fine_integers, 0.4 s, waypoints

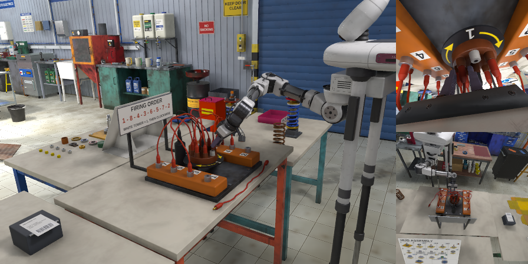R 636 372 141, 61 9 -79, -16 99 0, 28. Base. Camera -292 1429 662, 67 -68 -31, -72 -69 -4
63583,37185,14079,-1947,24699,645,2763,0,0,0

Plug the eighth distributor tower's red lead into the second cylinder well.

60168,34714,16673,-4637,24861,-145,2763,-2,-21,0
